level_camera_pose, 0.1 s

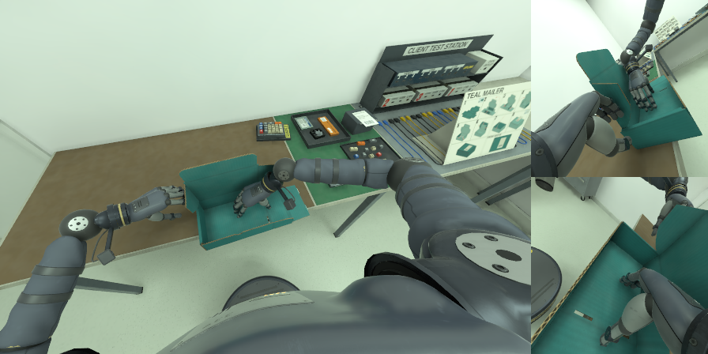R -45 609 290, -4 100 0, -96 -4 -27, 96, tips 15 -13 123, 21 104 125, 5 105 126, -13 107 122, -28 105 102. L -258 511 247, 44 85 29, -71 53 -47, 40, tips 15 -18 124, 20 -72 125, 3 -75 126, -13 -76 121, -28 -78 109. Base. Head -15 54. Camera 1426, 0 81 59, 100 0 0
R489652322496600500404496473096t500500500i500500500m500500500r500500500l500500500 L436628312544585529429553453040t500500500i500500500m500500500r500500500l500500500 B500500500 E500500

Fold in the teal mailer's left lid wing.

R489656322501600500404501473096t501502501i500502500m497507500 L439627311538585537440553440042i501496501r500499500
